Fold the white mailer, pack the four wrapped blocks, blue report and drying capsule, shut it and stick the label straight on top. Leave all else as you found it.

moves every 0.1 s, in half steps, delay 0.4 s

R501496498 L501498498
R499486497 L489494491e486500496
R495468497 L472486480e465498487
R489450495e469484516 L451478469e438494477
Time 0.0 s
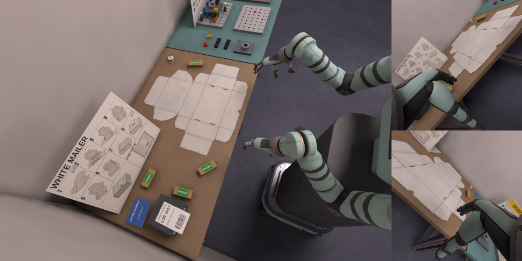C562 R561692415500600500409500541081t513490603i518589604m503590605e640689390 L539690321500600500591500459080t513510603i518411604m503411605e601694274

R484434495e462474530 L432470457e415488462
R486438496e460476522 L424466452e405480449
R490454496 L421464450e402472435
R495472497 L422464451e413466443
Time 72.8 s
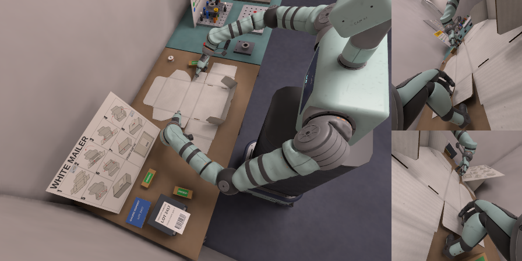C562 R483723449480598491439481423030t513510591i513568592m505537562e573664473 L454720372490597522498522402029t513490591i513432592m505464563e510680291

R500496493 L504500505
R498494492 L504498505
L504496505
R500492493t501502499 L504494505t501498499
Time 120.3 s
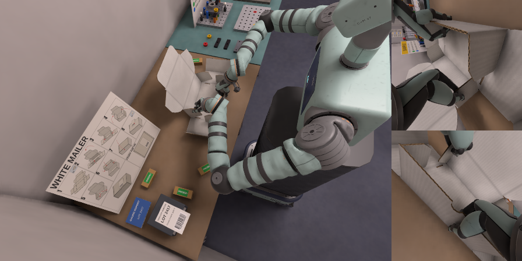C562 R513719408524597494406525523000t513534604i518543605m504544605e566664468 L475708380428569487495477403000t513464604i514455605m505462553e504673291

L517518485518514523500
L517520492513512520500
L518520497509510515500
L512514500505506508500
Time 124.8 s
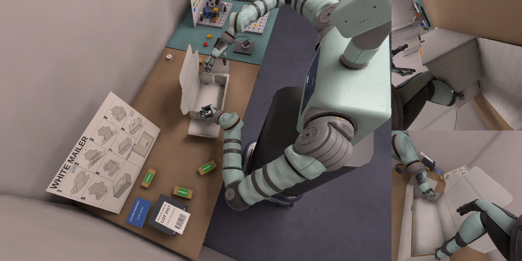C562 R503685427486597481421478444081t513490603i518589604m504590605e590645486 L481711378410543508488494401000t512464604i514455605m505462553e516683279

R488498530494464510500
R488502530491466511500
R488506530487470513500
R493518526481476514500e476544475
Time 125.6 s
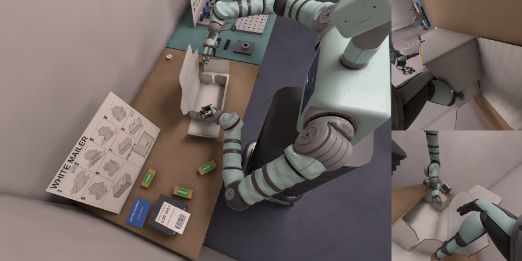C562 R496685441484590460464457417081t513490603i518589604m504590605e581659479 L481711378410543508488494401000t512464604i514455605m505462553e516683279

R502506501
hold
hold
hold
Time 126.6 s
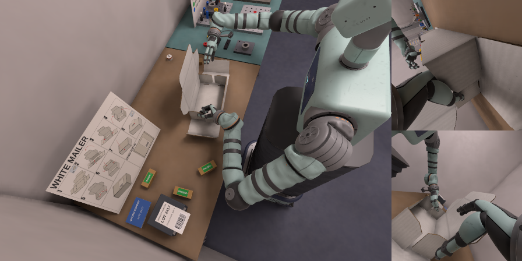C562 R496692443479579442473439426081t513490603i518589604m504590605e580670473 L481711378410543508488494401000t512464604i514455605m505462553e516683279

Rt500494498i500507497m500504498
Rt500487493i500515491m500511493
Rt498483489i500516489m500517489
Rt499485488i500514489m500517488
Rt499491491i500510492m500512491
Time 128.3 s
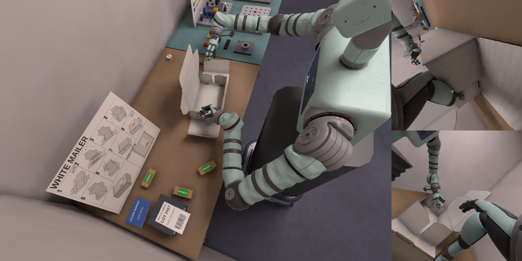C562 R499701451478576439474435428081t513481599i518599598m504600599e578675468 L481711378410543508488494401000t512464604i514455605m505462553e516683279

R494512475t500509504
R497498482499500502500t500506502i500498501
R499490487496500502500i500499501m500499500
R499482487494500501500t500504502
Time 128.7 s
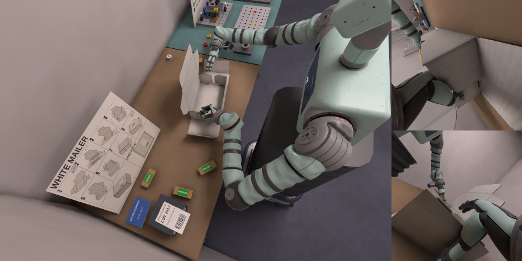C562 R498713445477573436475432431081t513482599i518595600m504598600e574682459 L481711378410543508488494401000t512464604i514455605m505462553e516683279

R498474485493500503500i500499501m500498501
R497470482493498503500t501499500i500503498m500501500
R496468476494496501500i500504498m500501500
R496464469497494501500m500501500
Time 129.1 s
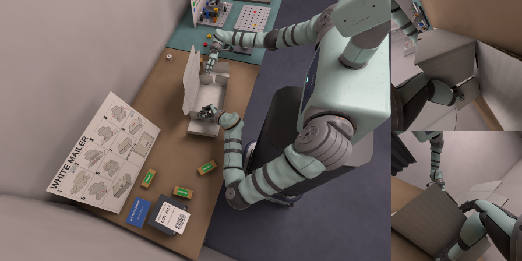C562 R497711442476571434475430433081t512482599i518594601m504597600e575684458 L481711378409541507489494401000t513463604i514455605m505462553e517684279

R495464463498492499500
R495468459497492501500 Li509536473
R492472452497492501500
R491480451492492502500t500502501
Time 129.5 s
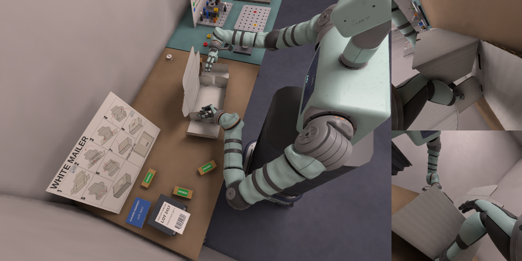C562 R497705439477570433478429433081t513480598i518597599m504598600e576684459 L481711378409540507490494401000t513463604i514454605m505462553e517684279

R491490454485494505500t500503501
R494500461482496505500
Rt499504502
hold
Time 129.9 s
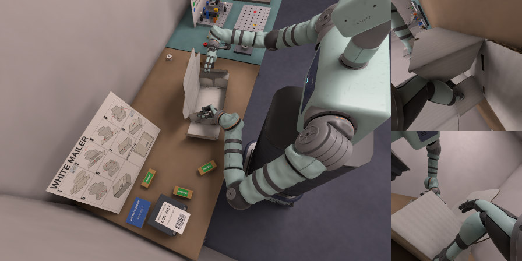C562 R495697430481570431482428433081t514479598i518597599m504598601e574684458 L481711377409540506490493401000t514463604i514454605m505462553e517684279

hold
Rt499504501 L503504499t504465476
Rt499501500
Rt500503502i500498502m500499501
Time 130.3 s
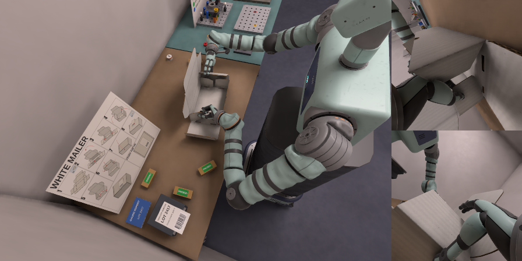C562 R494698426481565426484424437081t514480599i518597599m504598601e573686455 L481711378409541507490494401000t514462604i514454605m505462553e517684279

Rt500505503i500495503m500496502
Rt502508505i500493505m500494504
Rt501508504i500493504m500493504
Rt499507503
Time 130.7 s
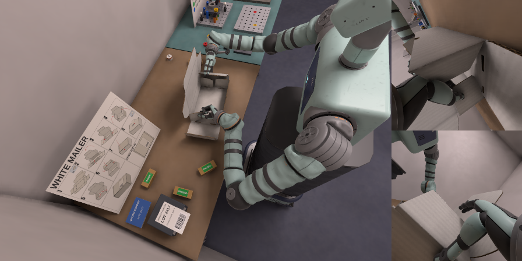C562 R495698426481564426484423438081t513481599i518597599m504598601e573686455 L481711378409541507490494401000t514462604i514454605m505462553e517684279

Rt499506502
hold
Rt499505502
hold
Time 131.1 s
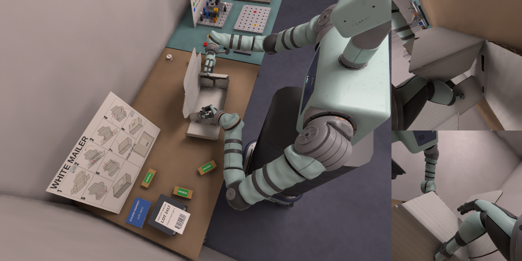C562 R495698426481564426484423438081t514486602i518590604m504591605e573686455 L481711378409541507490494401000t514462604i514454605m505462553e517684279

hold
Rt499504501
Rt499504501
L502504501499502502500
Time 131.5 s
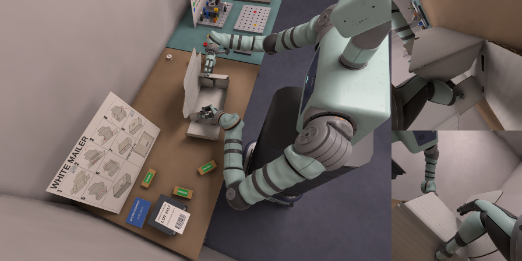C562 R495698426481564426484423438081t513488603i518589604m504590605e573686455 L481711378409541507490494401000t514462604i514454605m505462553e517684279

Rt499504501 L503506499501502510500
L503508499504500517500
Lt503465476i509537472
Lt505464475i509536473
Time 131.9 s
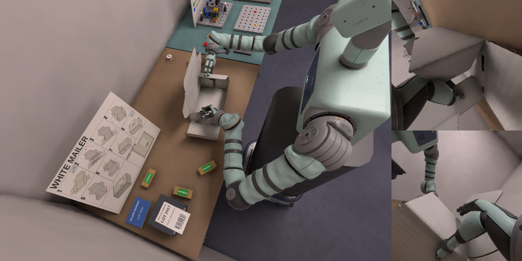C562 R495698426481564426484423438081t513490603i518589604m504590605e573686455 L481711378408539507489493401000t514462604i514454605m505462553e517684279

Rt498503501 L506510499501502506500
Rt498502500
Rt498501500
Rt498500499 L504508498501500506500
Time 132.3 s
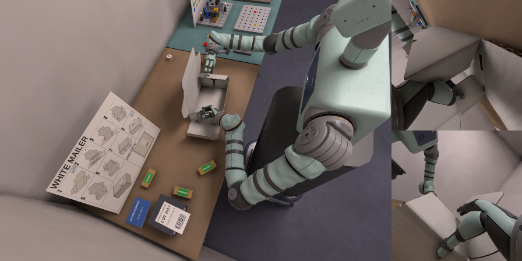C562 R495698426481564426484423438081t513490603i518589604m504590605e573686455 L481711378407535507490494401000t514462604i514454605m505462553e519686279

Rt498499499 L503508499501494506500
Rt499497499 L502510501500488507500
Rt499497498 L501510503500486507500
L499508502501486506500
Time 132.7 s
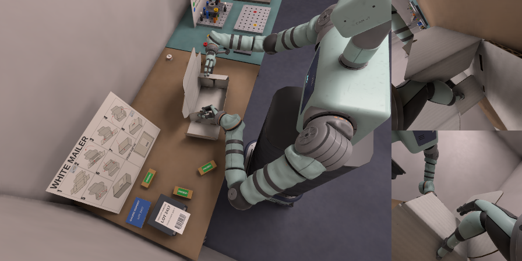C562 R495698426481564426484423438081t512489602i518589604m504590605e573686455 L481711378407536506491494401000t514462604i514454605m505462553e519686279

L500508500
Rt501501500
hold
hold
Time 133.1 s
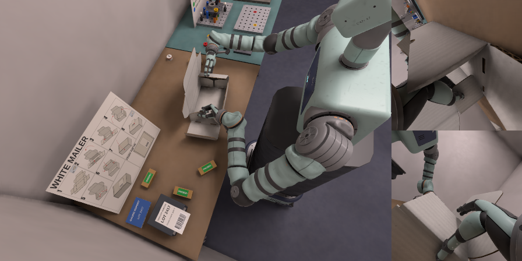C562 R495698426481564426484423438081t510485600i518589604m504590605e573686455 L481711378406534498500494400000t513462603i513453605m505462553e522690283

R498504485509500496500t502505504i500492501m500494500
R497508475518500495500t502506504i500486501m500489500
R499506483i500486501m500488500
R502504497503500499500i500495500m500488500
R502504501i500496500m500495500
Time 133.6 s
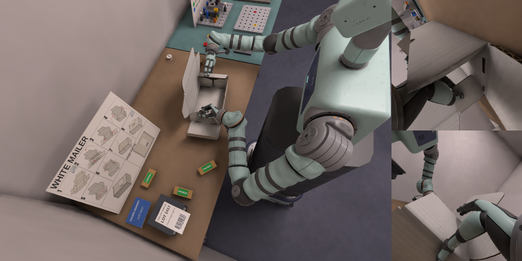C562 R495698426481565427484424437081t511485599i518589604m504590605e573686454 L481711378406534498500495400000t513462603i514453605m505462553e522690283

R501504503m500495500
R501502503503500499500t501509503i500496500m500499500
R502502501506500499500
R502504501508500498500t500510503i500496500m500498500
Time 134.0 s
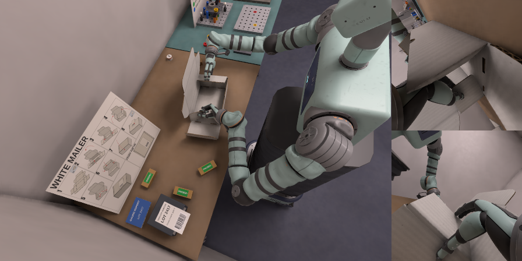C562 R495700423482571432483429431074t512489603i517575606m504576605e574686454 L481711378406534498500495400000t513462603i514453605m505462553e522690283

R500504500511500498500
R499504497518500495500
R500506496524500492500t500505501i500498500m500498500
R500508493530500493500i500498500
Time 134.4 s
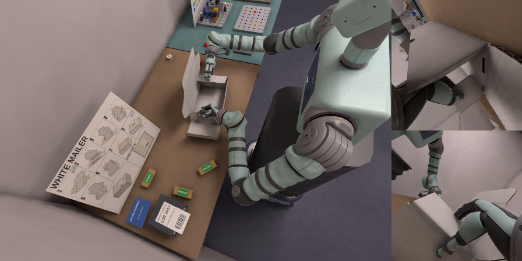C562 R495701424483573434482431429066t512494605i517572606m504574605e574686455 L481711378406534498500495400000t513462603i514453605m505462553e522690283

R498512492533500493500t501503500
R499516494523500493500i500498500
R501518498512500496500t500502500i500498500m500499500
R502520504t500502500
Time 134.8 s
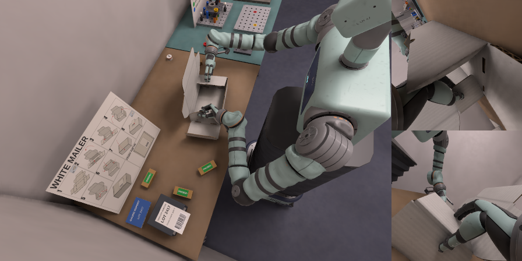C562 R495703424486583446479444420058t512500606i517570605m504572605e574684457 L481711378406534498500495400000t513462603i514453605m505462553e522690283

R503522507500500500500i500498500m500498500
R504514505t500502500i500498500
hold
Rt500502499i500498499m500499499
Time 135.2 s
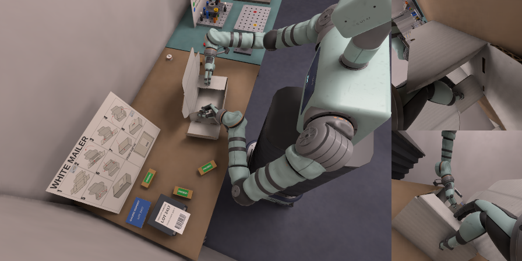C562 R495708424490591459478458412054t513503606i517568605m504571606e573683457 L481711378406534498500495400000t513462603i514453605m505462553e522690283

Rm500499499
Ri500498500m500498500
R500500500t500502500i500497500m500498500
R500502500506500499500t500503500i500496500m500497500
